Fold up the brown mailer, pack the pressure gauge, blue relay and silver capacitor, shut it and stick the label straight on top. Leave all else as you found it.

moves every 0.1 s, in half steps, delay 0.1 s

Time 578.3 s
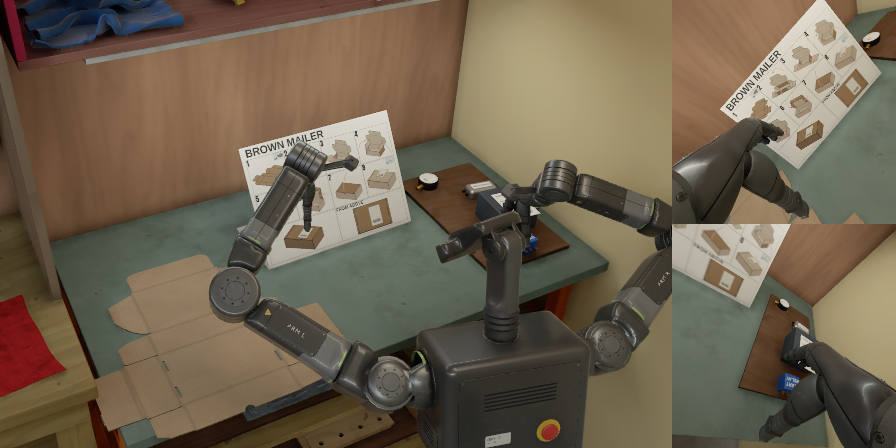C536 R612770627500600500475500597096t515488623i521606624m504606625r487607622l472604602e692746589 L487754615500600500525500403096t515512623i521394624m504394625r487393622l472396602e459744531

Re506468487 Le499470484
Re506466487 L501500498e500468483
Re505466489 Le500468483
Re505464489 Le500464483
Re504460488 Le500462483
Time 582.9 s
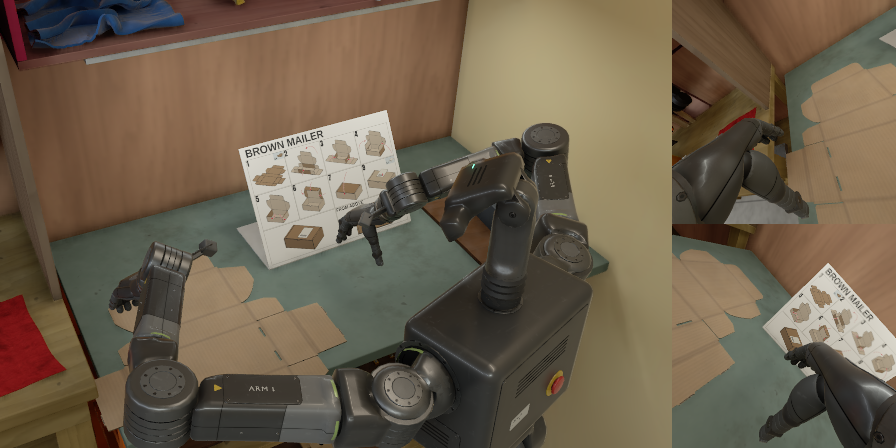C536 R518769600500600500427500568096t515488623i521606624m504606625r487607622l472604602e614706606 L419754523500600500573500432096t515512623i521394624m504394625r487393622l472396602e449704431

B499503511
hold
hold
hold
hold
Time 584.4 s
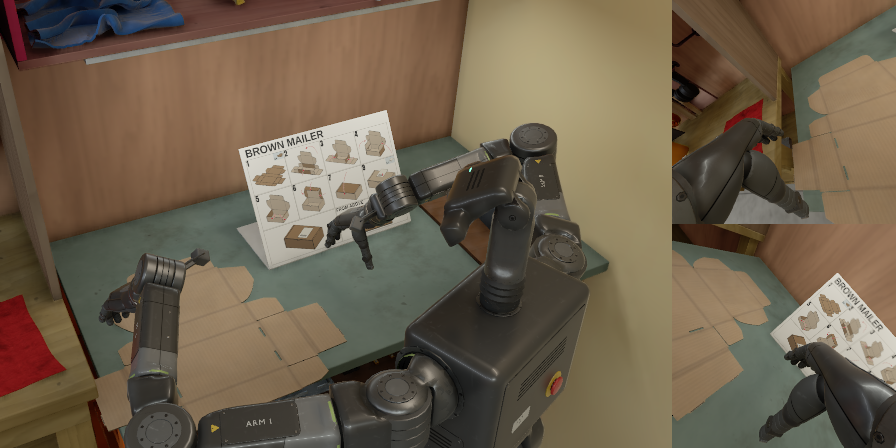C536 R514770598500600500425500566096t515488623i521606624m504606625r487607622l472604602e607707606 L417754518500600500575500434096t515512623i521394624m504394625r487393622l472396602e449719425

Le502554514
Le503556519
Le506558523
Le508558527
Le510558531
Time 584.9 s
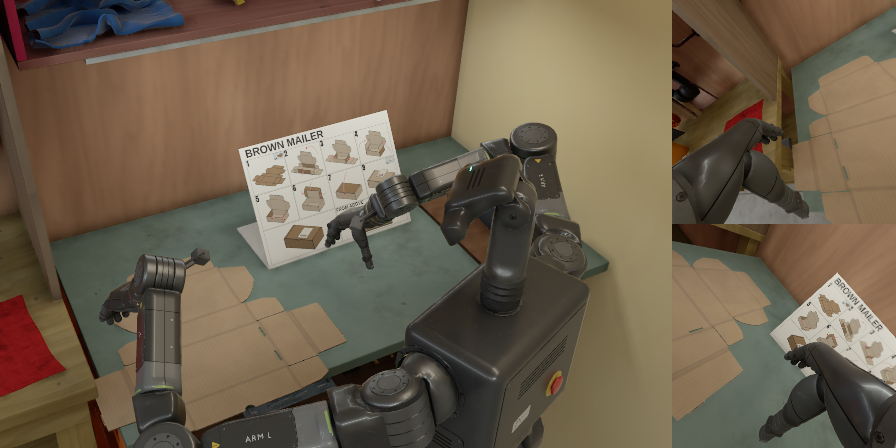C536 R514770598500600500425500566096t515488623i521606624m504606625r487607622l472604602e607706606 L417754518500600500575500434096t515512623i521394624m504394625r487393622l472396602e449732429

Le512558535
Le514560539
Le518560544
Le520556548
Le522554552
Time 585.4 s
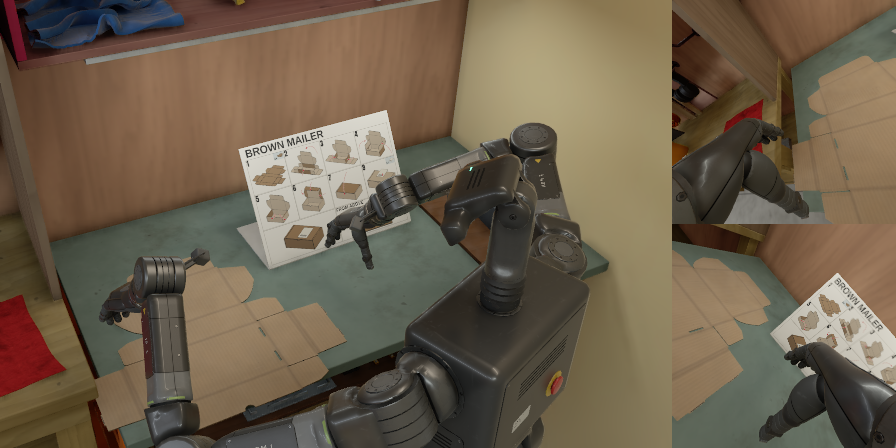C536 R514770598500600500425500566096t515488623i521606624m504606625r487607622l472604602e607706606 L417754518500600500575500434096t515512623i521394624m504394625r487393622l472396602e453747437

Le522546549
hold
hold
hold
hold
Ri499500500m500495500r500499500
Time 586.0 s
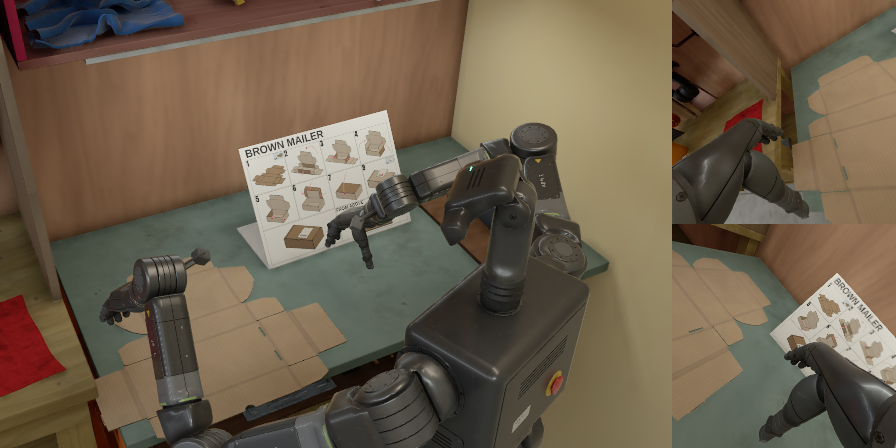C536 R514770598500600500425500566096t515488623i521606624m504606625r487607622l472604602e607706606 L417754518500600500575500434096t515512623i521394624m504394625r487393622l472396602e457756446

Ri497500500m500471496r500482501l500495503
Ri495500500m501446477r501452490l503467506
Ri495500500m502447460r502438461l507440489
Rm502469455r502456449l507443460
Rm501490471r501482461l502470455
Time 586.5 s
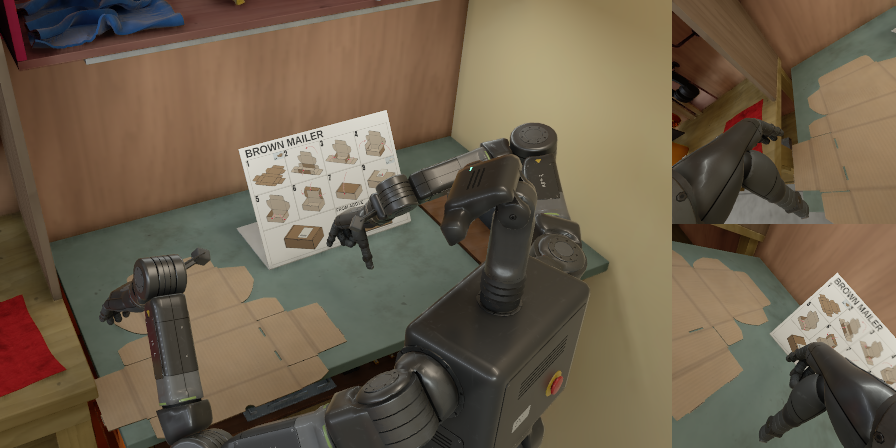C536 R514770598500600500425500566074t515488623i516605624m505548595r489547598l477555602e607706606 L417754518500600500575500434096t515512623i521394624m504394625r487393622l472396602e456756446

Rr501498480l500494469
Rl501501489
Rr500500495
Rr500500498l501500498
Li499500500m500513500r500505501
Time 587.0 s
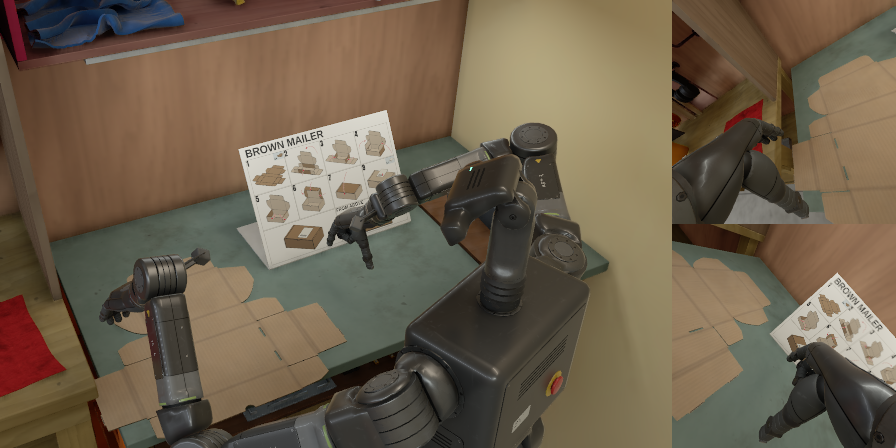C536 R514770598500600500425500566072t515488623i515605624m506544575r490540567l479539561e607706606 L417754518500600500575500434096t515512623i521394624m504394625r487393622l472396602e456756446

Li497500500m500539491r500528499l501515506
Li495500500m501556468r501560478l505546502
Li495500500m502546454r502559452l507563478
Lm502523460r504534448l506547454
Lm501506479l503519457
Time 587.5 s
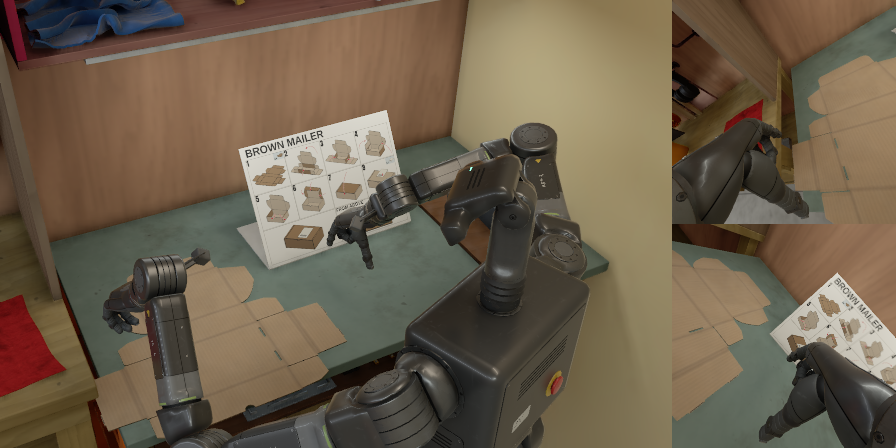C536 R514770598500600500425500566072t515488623i515605624m506544575r490540566l479539560e607706606 L417754518500600500575500434073t515512623i516395624m505454587r490458588l477454594e456756446

Ll500500479
Ll500498495
Lr500500498l501500498
R501500496 Lr500500499l501500498
R500506486493502503500
R499514470482502505500
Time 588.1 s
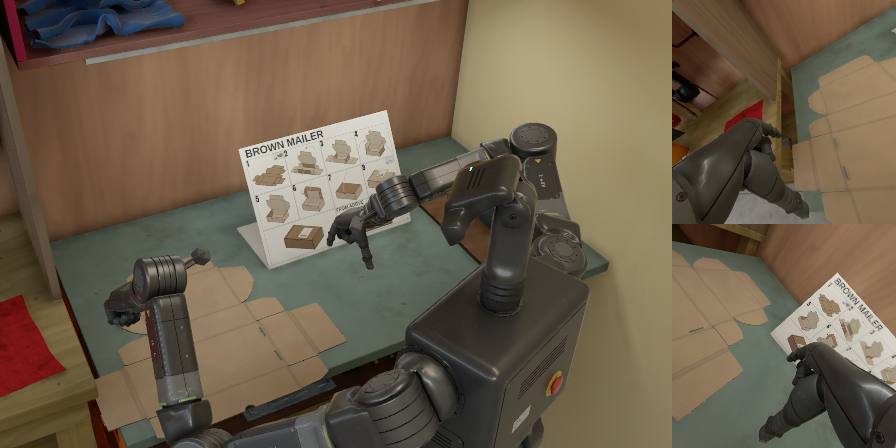C536 R514770597500600499425500566072t515488623i515605624m506544575r490540566l479539560e607706606 L417754518500600500575500434072t515512623i515395624m506456575r490460566l479461560e456756446

R498520450469504505500
R498528430457506509500
R497530410446512511500
R500528392434516510500
R500520378423522509500e506530502
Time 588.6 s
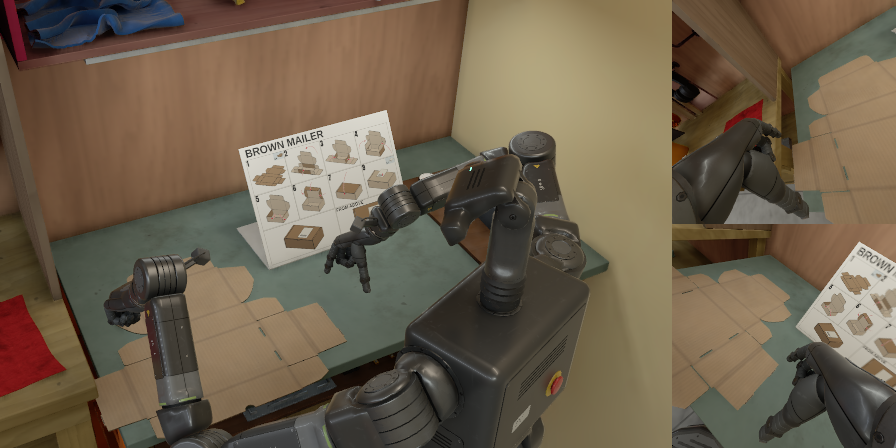C536 R512776580492594467428518567072t515488623i515605624m506544575r490540566l479539560e608711607 L417754518500600500575500434072t515512623i515395624m506456575r490460566l479461560e456756446

R500508371411528509500
R501492366399534505500
R500474371388542500500
R499458382378550493500
R496444404371556486500
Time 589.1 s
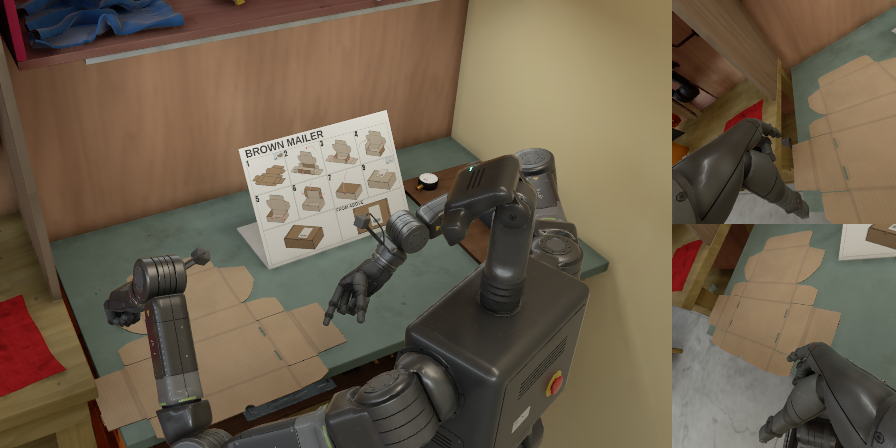C536 R511773547469540414445566550072t515488623i515605624m506544575r490540566l479539560e610721607 L417754518500600500575500434072t515512623i515395624m506456575r490460566l479461560e456756446

R493434429364562478500
R489434463361566471500
R481442496358568466500
R469450527359566465500
R452456552361566469500e497564483
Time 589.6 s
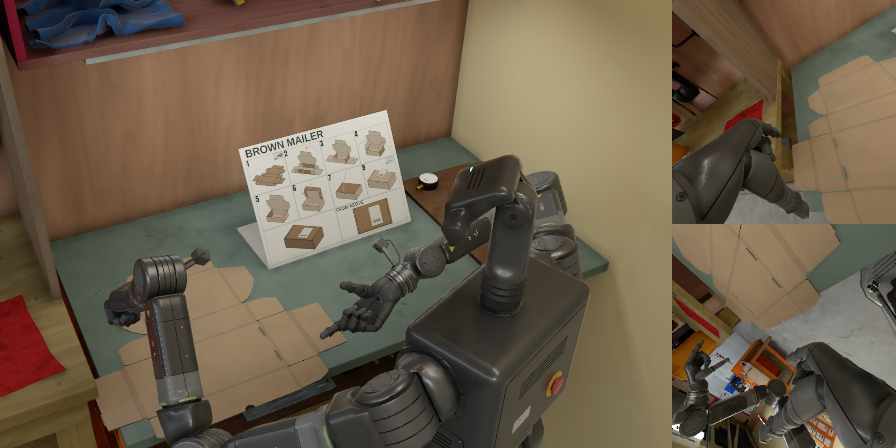C536 R505756537424459449471591471072t515488623i515605624m506544575r490540566l479539560e616734605 L417754518500600500575500434072t515512623i515395624m506456575r490460566l479461560e456756446

R435462569364564478500e473566483
R422470580367562485500
R422480587368560490500
R430498586368560493500
R446518581370560494500e433576463
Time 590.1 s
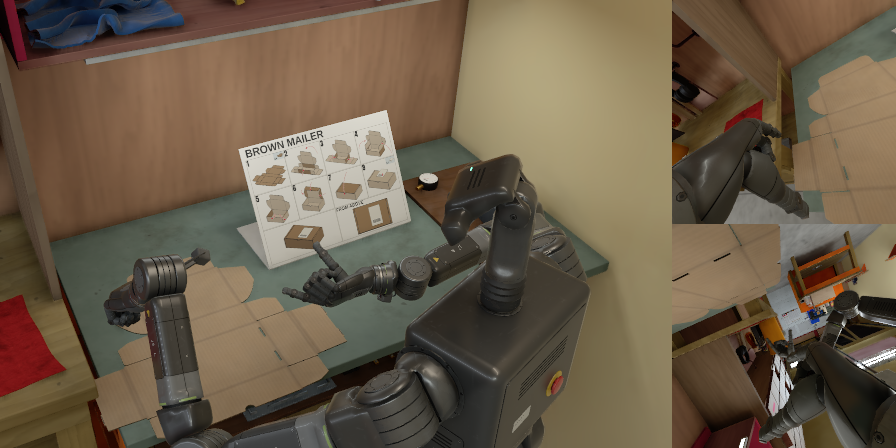C536 R488749560416470545448523418072t515488623i515605624m506544575r490540566l479539560e609750600 L417754518500600500575500434072t515512623i515395624m506456575r490460566l479461560e457756446

R461538570371558496500e437572458
R475556556377556497500e443566453
R487570540383556496500e449566447
R498578523390556494500e453560445
R507582507396554491500e456556445
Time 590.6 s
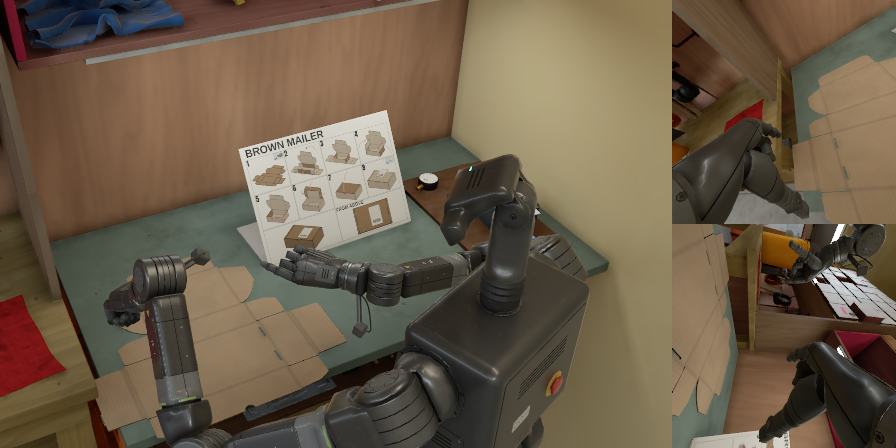C536 R482765576449544573416456468072t515488623i515605624m506544575r490540566l479539560e594767590 L417754518500600500575500434072t515512623i515395624m506456575r490460566l479461560e456756446

R513578495406552491500e462550446
R519574484415548489500e468544448
R523566474426544487500e474536450
R523558470436540487500e478530455
R523548467448534488500e480526459
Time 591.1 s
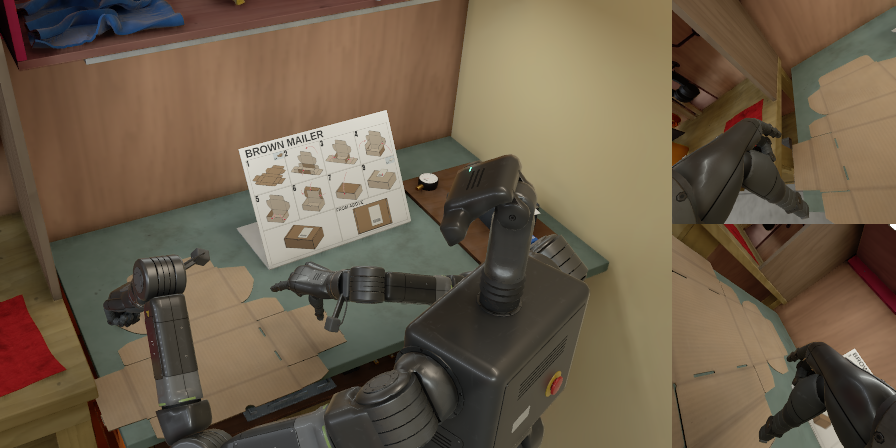C536 R487786572479591535414466537072t515488623i515605624m506544575r490540566l479539560e586779577 L417754518500600500575500434072t515512623i515395624m506456575r490460566l479461560e456756446

R521538470458528487500e484522467
R517528475466522489500e487516474
R514518483476516493500e491510481
R510510490486510495500e495506489
R506502495
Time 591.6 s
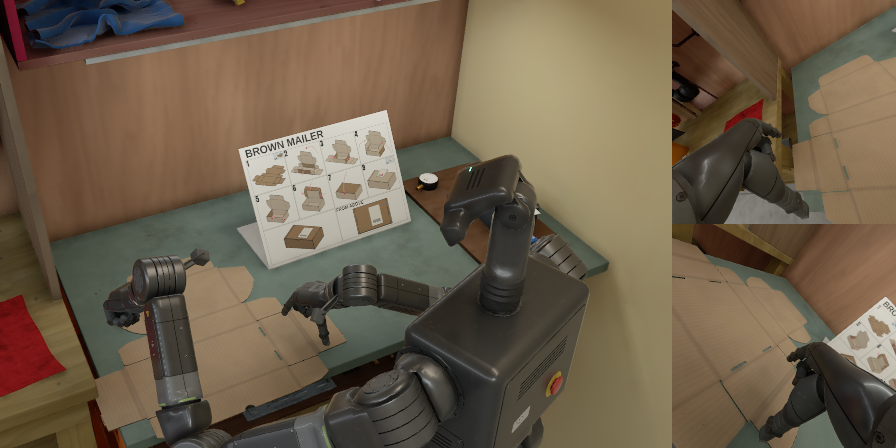C536 R491795564491599508422488562072t515488623i515605624m506544575r490540566l479539560e582784569 L417754518500600500575500434072t515512623i515395624m506456575r490460566l479461560e456756446

R504498498
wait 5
R504496501
hold
R504496501
hold
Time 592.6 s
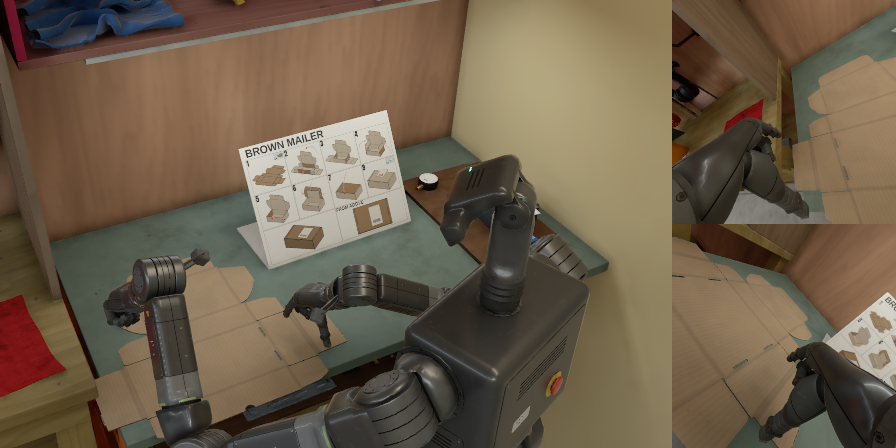C536 R492795564492599507423490562072t515488623i515605624m506544575r490540566l479539560e582784569 L417754518500600500575500434072t515512623i515395624m506456575r490460566l479461560e456756446

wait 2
L494518508496506502500
R503498500499500502500 L484540516492512504500
L478558524489514505500
L474562526488514504500
L473570528488514504500
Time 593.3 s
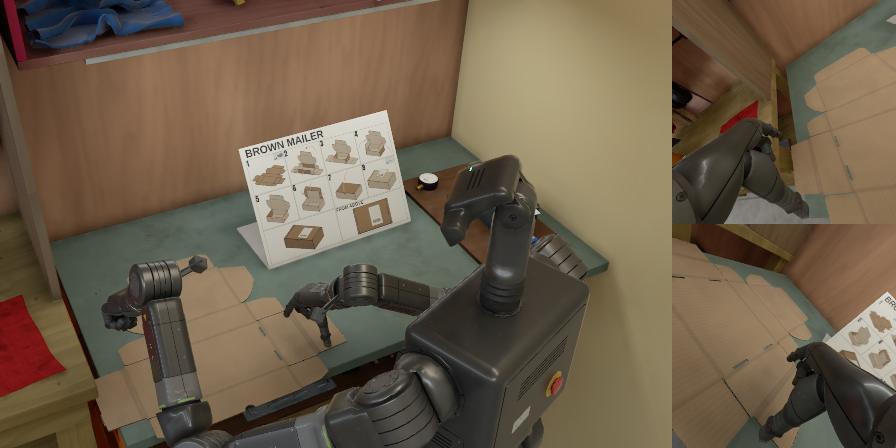C536 R492795564492599506423489562072t515488623i515605624m506544575r490540566l479539560e582784569 L414761520498600496571498430072t515512623i515395624m506456575r490460566l479461560e457757446

L474574531489514505500
L473578532489516505500
L470576533489516505500
L471570531491514506500
L473564528491514506500
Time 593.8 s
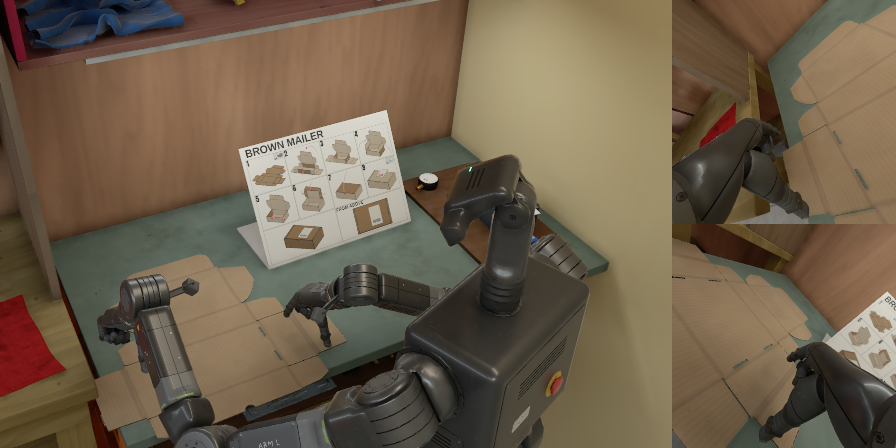C536 R492795564492599506423489562072t515488623i515605624m506544575r490540566l479539560e582784569 L406780528494599486562492422072t515512623i515395624m506456575r490460566l479461560e459759452

L477558526491514506500
L480550522489514505500
L487530515
L495510507499504502500
hold
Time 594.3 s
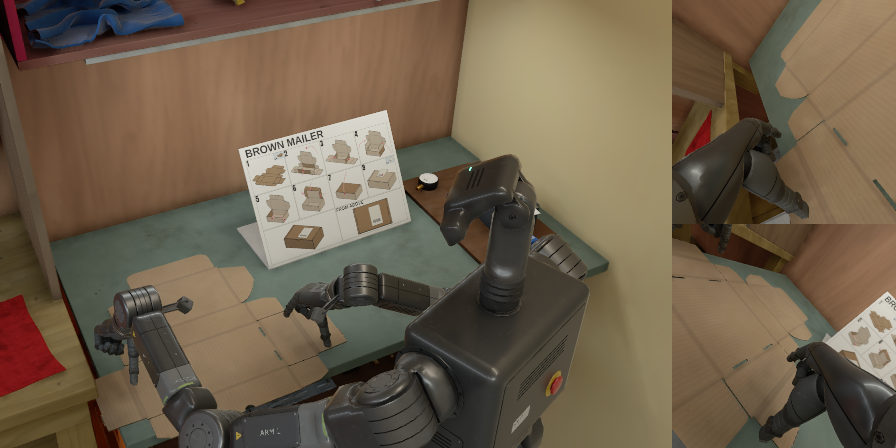C536 R492795564492599506423489562072t515488623i515605624m506544575r490540566l479539560e582784569 L400794533489597478553487416072t515512623i515395624m506456575r490460566l479461560e460758460

hold
hold
R502498501
hold
L504494501
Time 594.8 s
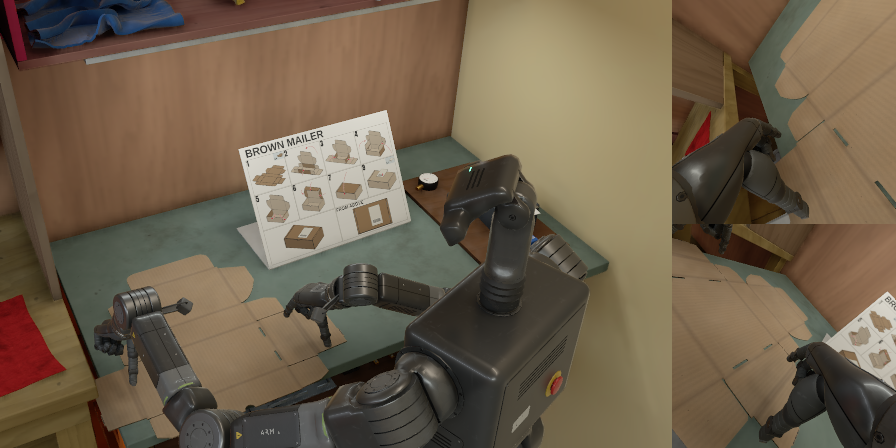C536 R492795564492599506423489562072t515488623i515605624m506544575r490540566l479539560e582784569 L400794534489597479553488416072t515512623i515395624m506456575r490460566l479461560e460758460

R502498501
hold
hold
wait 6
R500520497500498500500 L505518496
R496538495 L506538492
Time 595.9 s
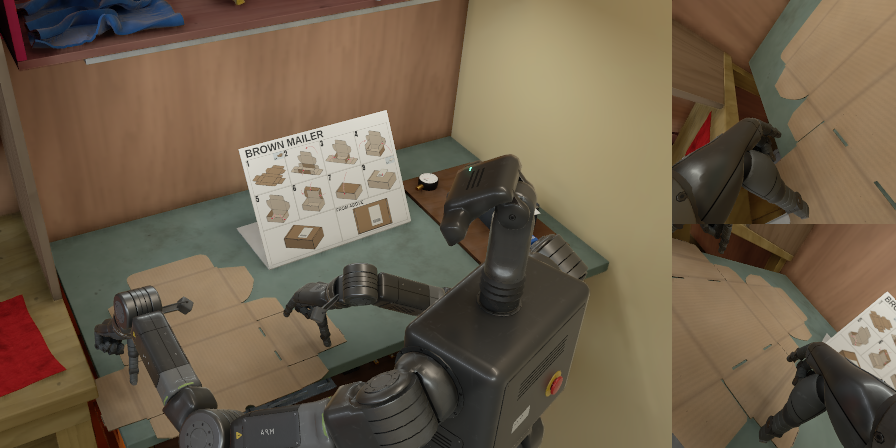C536 R492795564492599506423489562072t515488623i515605624m506544575r490540566l479539560e582784569 L400794534489597479553488416072t515512623i515395624m506456575r490460566l479461560e460758460

R496538495 L506540492
R498524496 L503526495
R501516498 L503514500
R503512500 L503514500
R504508501
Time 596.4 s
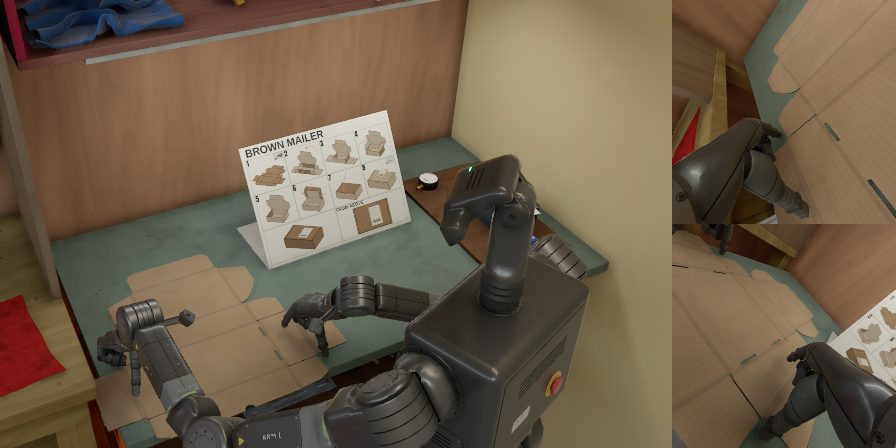C536 R491802563492599506422490562072t515488623i515605624m506544575r490540566l479539560e585786567 L401802532489597479553488416072t515512623i515395624m506456575r490460566l479461560e462761458

hold
hold
L500500500498498499500i501500500
hold
hold
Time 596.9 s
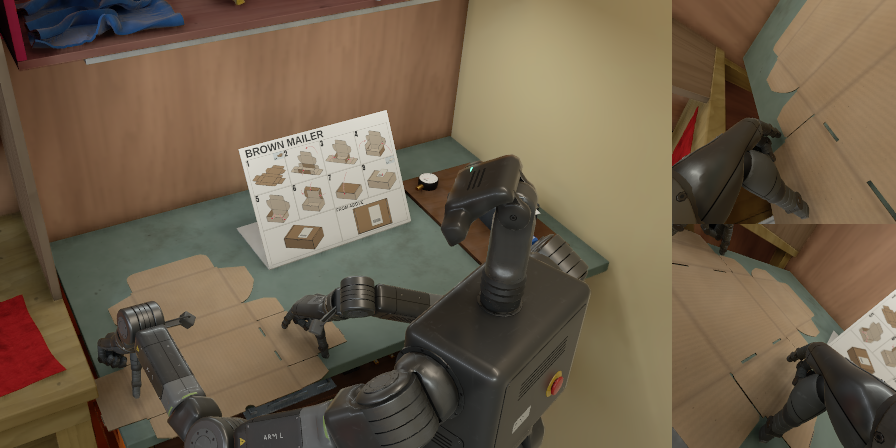C536 R491803563492599506422490562072t515488623i515605624m506544575r490540566l479539560e585786567 L401802533489597480553488416072t515512623i515395624m506456575r490460566l479461560e462761458

R493502503 L509500497
R487500505 L516500494
R490500510502498501500 L525500493500498500500
R500498514502494501500t501504501 L529498493500496500500
R512500518502492501500t501505502 L533498494498494499500i501502501
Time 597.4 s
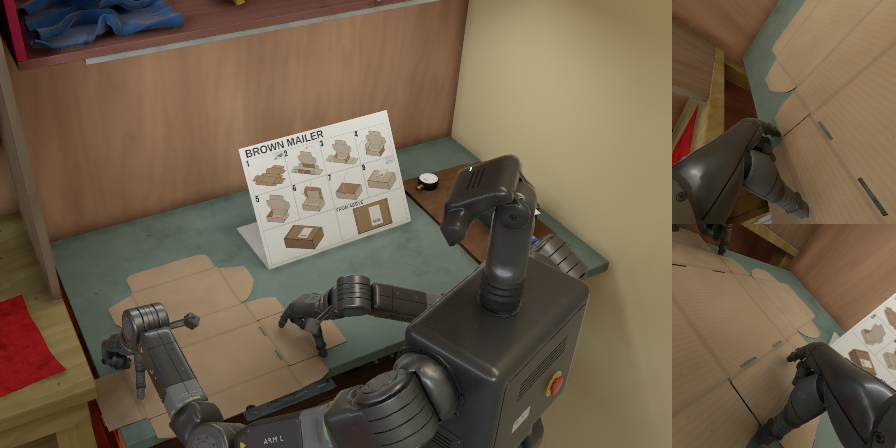C536 R489803565492600506421490561076t515484622i515605624m506544575r490540566l479539560e583785567 L404803532489597480554489417073t515512623i515393623m506456575r490460566l479461560e462763457

R520500521500492503500 L535498495498492499500i501503501
R524500524499490502500t499505502 L538498498498490499500i502504501
R529500528500488500500t498506502 L544498497500490500500i502505502
R531500532502488501500 L549498496500488500500i503506502
R533500533502486501500 L553498493498488499500i503507502
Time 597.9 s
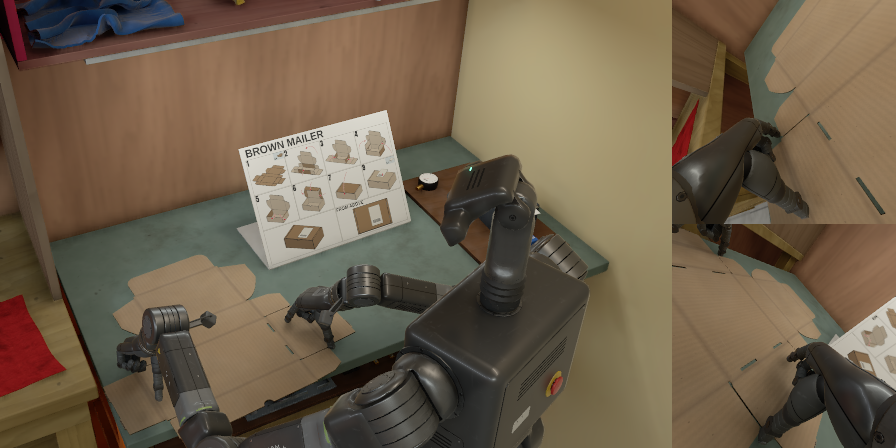C536 R494803570492600505417490554073t515487623i515605624m506544575r490540566l479539560e590784572 L412802530490597479561489422072t515512623i514393623m506456575r490460566l479461560e465767453

R535500534500486503500t499505502e552480534 L556498493498486499500i503508503
R535502534499484502500 L558500494498486499500i503508503
R535502534499486502500 L559500495498486499500i503509503
R532502535502486501500 L559500495498488499500
R528502529502486501500 L556502497498488499500i503508502
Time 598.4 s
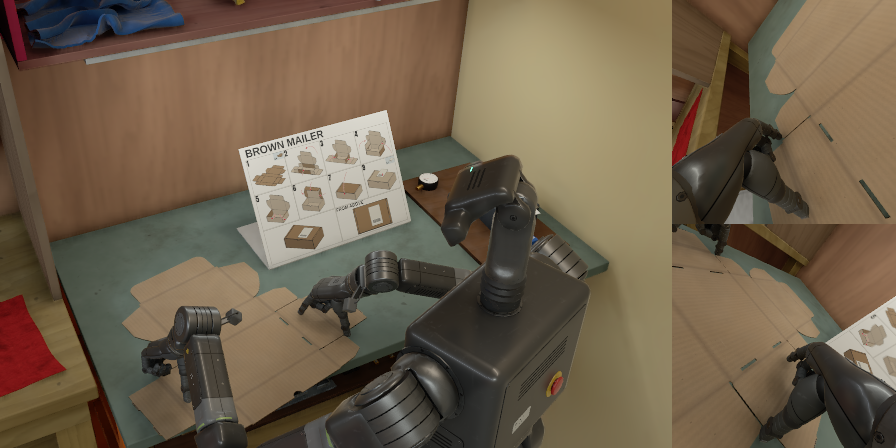C536 R502803578491600504411490544072t514488623i515605624m506544575r490540566l479539560e602779579 L425802528493597478571489430069t515512623i515399625m506456575r490460566l479461560e469772450

R525502527502486501500 L553502498500490497500
R523502523499488502500 L547502499500492497500
R520502521499492502500t501504501 L540502499500492497500
R516502516500492503500 L534502500497494498500
R514498515502494501500t502504502 L527498499497496498500
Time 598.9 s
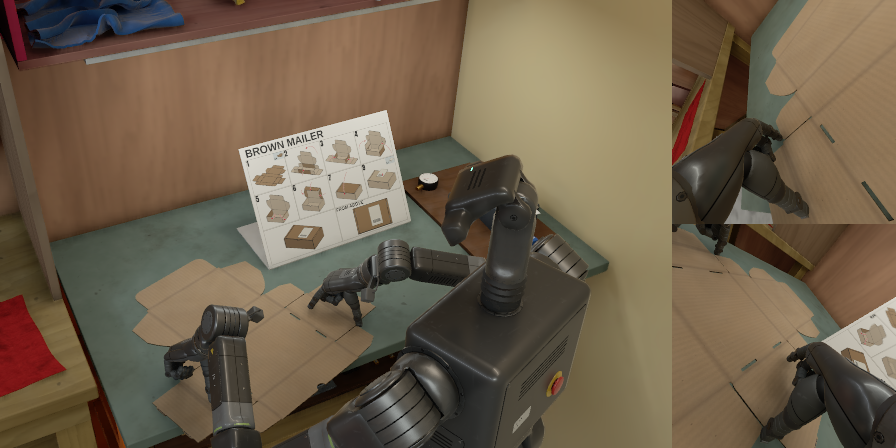C536 R507803584491600503407490535072t513488623i515605624m506544575r490540566l479539560e610774584 L436802527495597478577489437068t515512623i515401625m506456575r490460566l479461560e472776449

R513484509t502505502 L514484500
R512468504 L500470500500500497500
R508470499t503503501 L493470500
Rt500498499 Li499492498
Rt499496499 Li498489497
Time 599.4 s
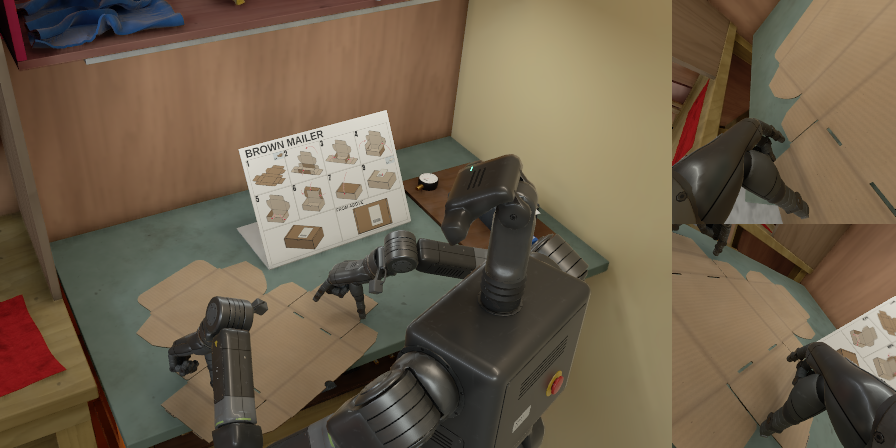C536 R510799586490599503406490533067t516492624i515605624m506544575r490540566l479539560e614771586 L438798527497597476578488438066t515512623i518406627m506456575r490460566l479461560e472776451

Rt499496499 Li498490497
hold
R501498498500498500500
hold
L500498497
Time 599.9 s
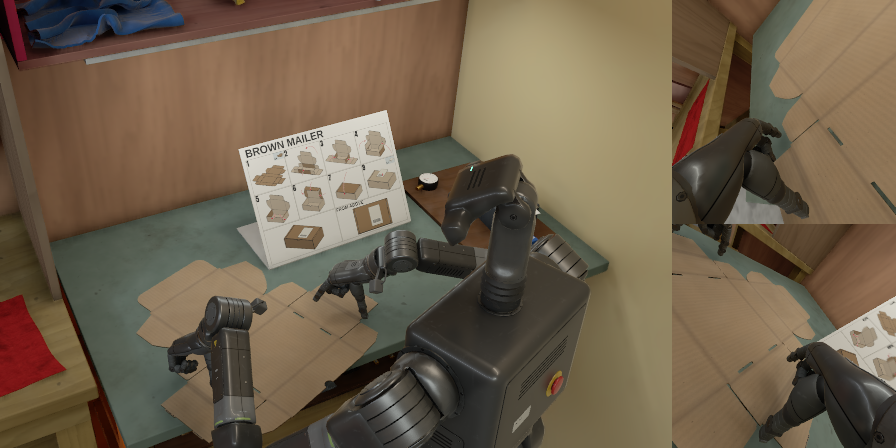C536 R510798586490599503406490533072t515488623i515605624m506544575r490540566l479539560e614771586 L438798527497597476578488438071t515512623i516395624m506456575r490460566l479461560e472776451

hold
hold
hold
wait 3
R500492497500496500500t500506502i500489502 L516500509502518497500
R501488496500492500500t500512501i500483500 L530502521503538495500
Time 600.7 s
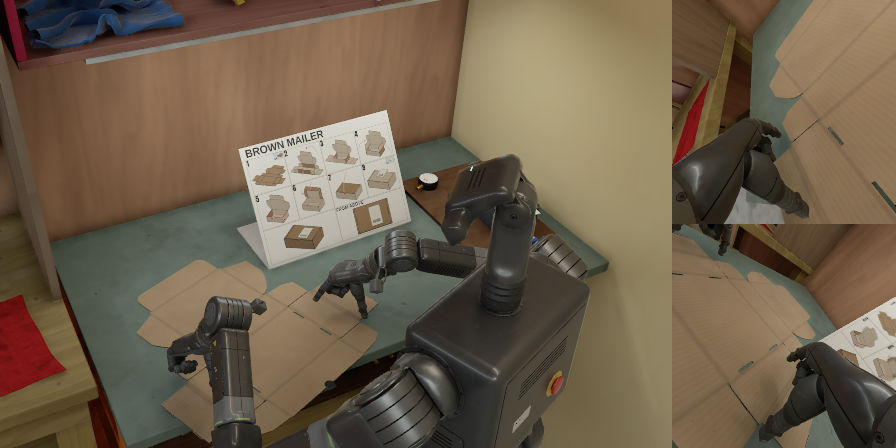C536 R510798586490599503406490532071t515488623i515605624m506544575r490540566l479539560e614771586 L438798527497597476577488438072t515512623i516395624m506456575r490460566l479461560e472776451

R503488495501488498500t500512501i500484497 L539502527505548493500
R508492496501486498500t500510499i500488489 L541502529505550493500
R511500495501488498500t500508495i501489484 L544502531506550492500
R513504492501488498500t500510489i500496492 L548502533506550492500
R514508490501488498500t500512484i500497493 L552500537506548492500
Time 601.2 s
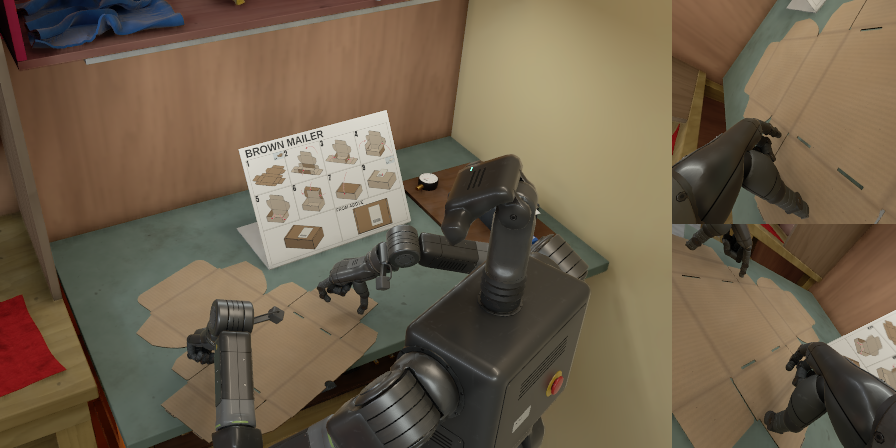C536 R511797585491600503403491523041t515506622i516579612m506544575r490540566l479539560e615768588 L448799535494598482545487412072t515512623i516395624m506456575r490460566l479461560e472776450

R515508493501488498500t501510492i500497498m500500499 L553502539505548493500
R515510493501488498500t500510503i502488494m500500497r500500498l500501498 L553504539505548493500
R515510493501486498500t500499500i500500499m501500500r500501500l500501500 L553504539506548492500
R515512493503486500500t500499495m500500501r500500501 L551502538506548492500
R515510493503488500500t500497492i499506501r500500501l500500501 L551502535506550492500
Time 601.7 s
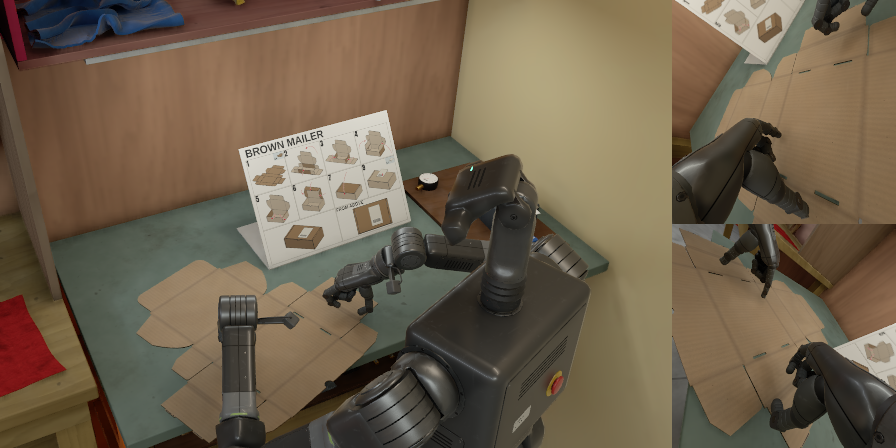C536 R515800583492600503401492512026t516518613i516574607m506544573r490540565l479539559e619767589 L461800545494599488504489401072t515512623i516395624m506456575r490460566l479461560e472775454

R516510491501488498500 L546500532506550492500
R515510493501488498500 L543500530506548492500
R513510492501488498500 L538500529505548493500
R513510492501488498500 L534504524503546492500
R512508494501488498500 L519512511503530495500
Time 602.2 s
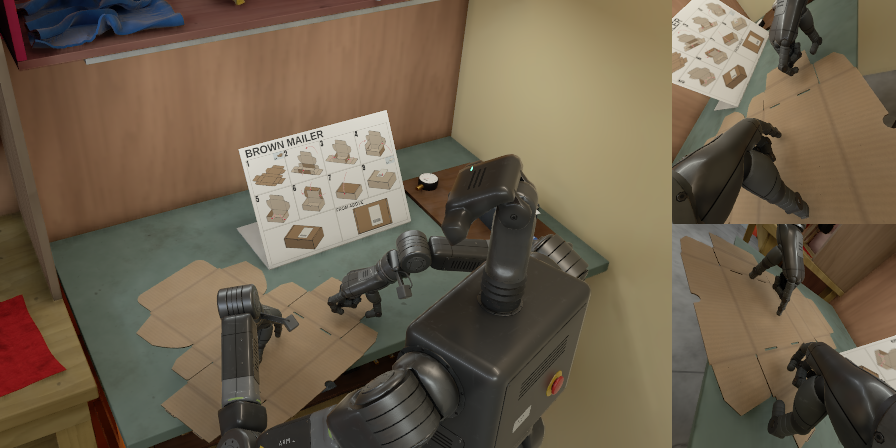C536 R518803582493600504400493501030t516516607i516578608m506544575r490540566l478539560e623765589 L472801553496600494462493408072t515512623i516395624m506456575r490460566l479461560e472773461

R512508494501488498500 L505522493
R510506492501486498500 L496528485
R509506491501488498500 L494530484
L496528488
R500500500500498500500 Li500505502
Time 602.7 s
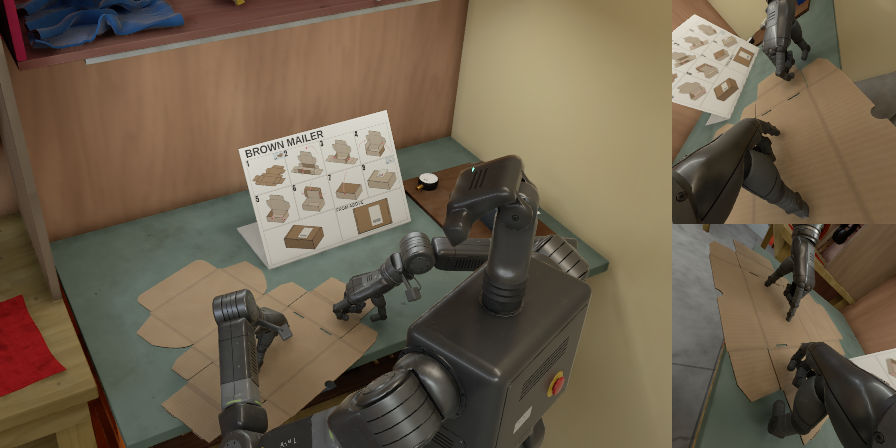C536 R521805580494600504401494491030t516516607i516578608m506544575r490540566l478539560e625762590 L473804553498600499454498411074t515512623i515390622m506456575r490460566l479461560e473774461

R499500502 L497524493492500501500i501507503
Li501507503
Li502508503
Li502509503
Lt501500500
R494500498 Li502510503
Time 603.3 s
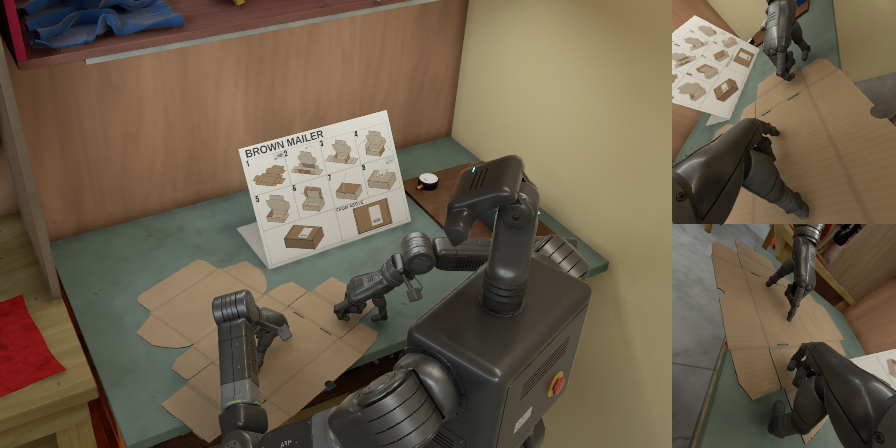C536 R521805580493600504401494490030t516516607i516578608m506544575r490540566l478539560e625762590 L473804553498600499453498412074t515513623i514391622m506456575r490460566l479461560e473774461

Li502511503
Li502512504
Li502514505
Li502517505
Lt500499501i502517505
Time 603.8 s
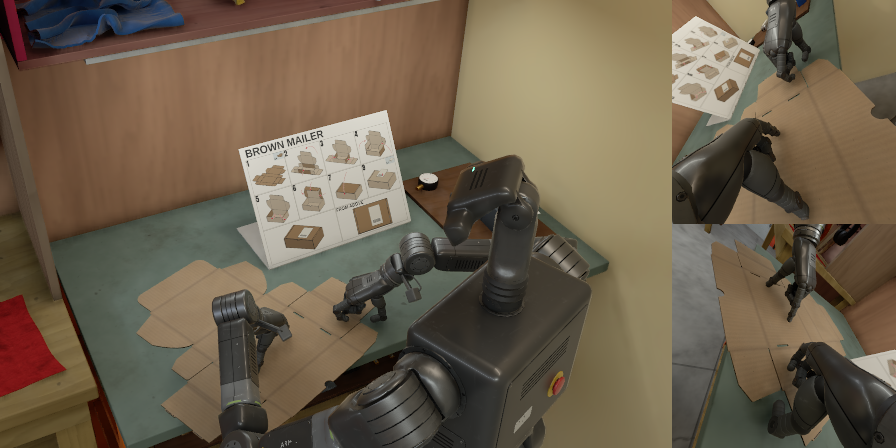C536 R521805580493600504401494490030t516516607i516578608m506544575r490540566l478539560e625763590 L473804553499600499453499412074t515513623i515391622m506456575r490460566l479461560e473774461

hold
Li503517505
Lt501497501
hold
R495506497
R496514492 Lt500496501
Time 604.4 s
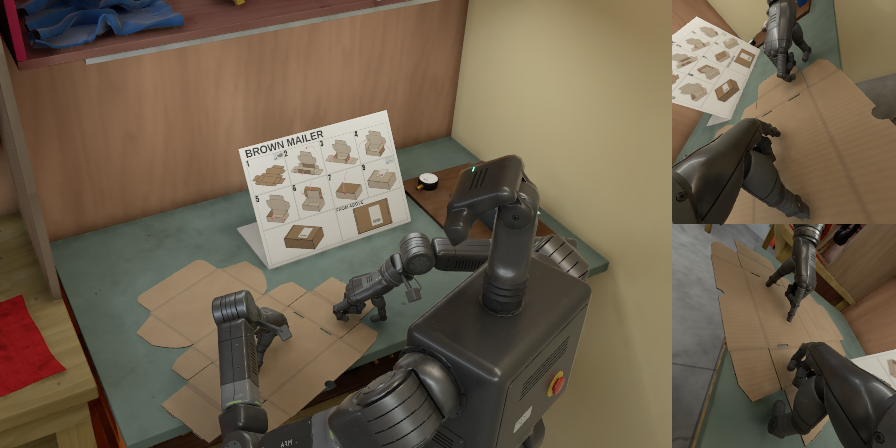C536 R521805580493600504401494490030t516516607i516578608m506544575r490540566l478539560e625763590 L473804554499600500454499411074t515514622i515392623m506456575r490460566l479461560e473774461

R492514487
R489508485
R488502486 Lt500496501
R491500489 Lt500495501
R493494493488498511500
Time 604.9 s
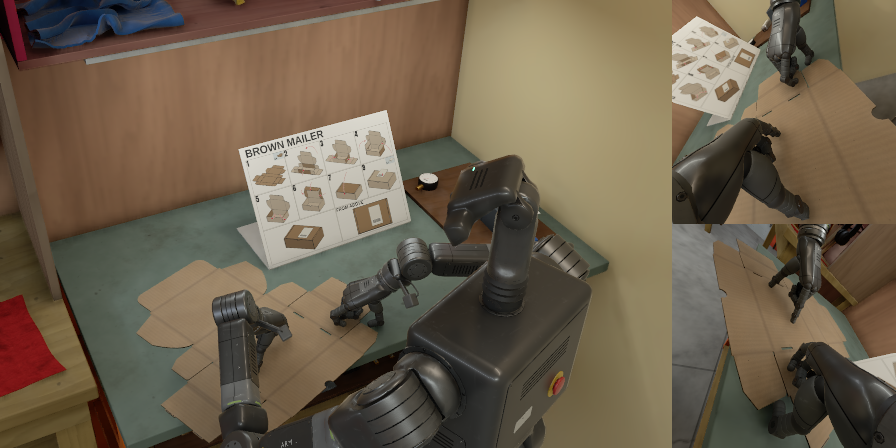C536 R519807578493600504401494490030t515516607i516578607m506544575r490540566l478539560e623765589 L473804554499600500454499411074t515513622i515392623m506456575r490460566l479461560e473774461

R496486495474498526500t502501500
R498474499464500538500
R498464499459502545500 Lt501496501
R494458498467506540500t503502499
R491456496479512530500t504502499 Lt501497500
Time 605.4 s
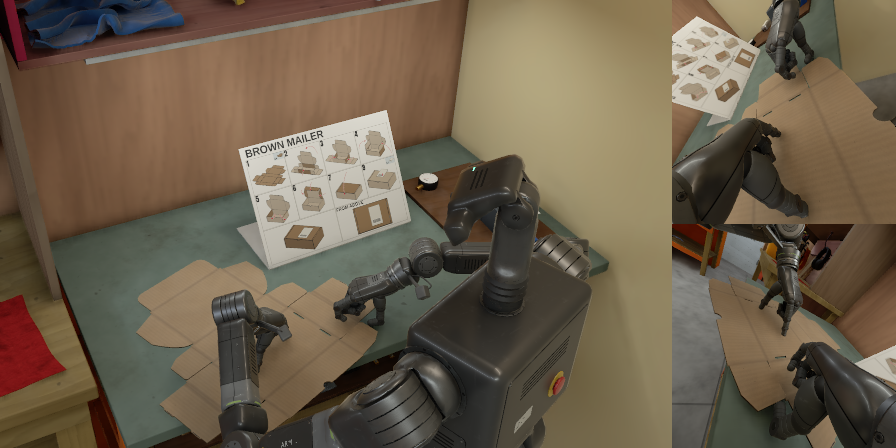C536 R519803577472595484405471493031t514515608i516578608m506544575r490540566l478539560e632761588 L473803553499600500454499411071t515511623i515394623m506456575r490460566l479461560e473774461

R485456487489514516500
R479458481493512510500t503502499
R474464474495510504500 Li502515504
R470472469497508500500 Lt502497501
R469478468502508497500t499499500
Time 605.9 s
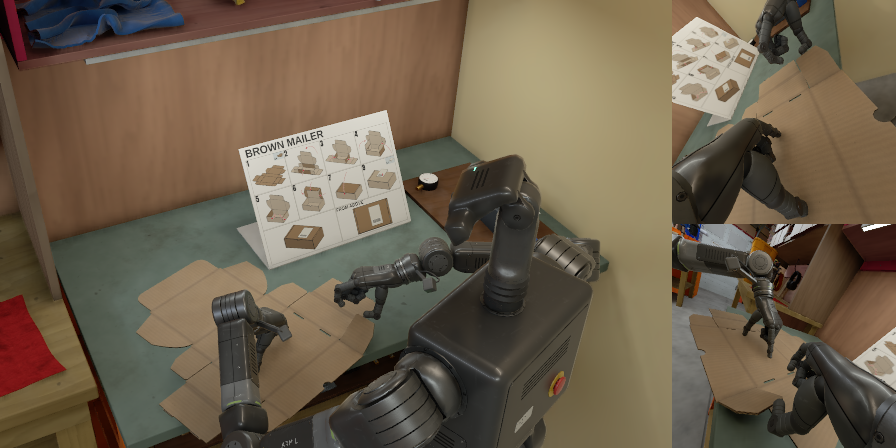C536 R516793574457587478410457505028t518517606i516578608m506544575r490540566l478539560e635761586 L473803553499600500454499411070t515511622i515394623m506456575r490460566l479461560e473774460

R470482467505508493500
R467492467511510488500
R462502466517514483500t499499500
R460510467518516481500
R459516469516516484500
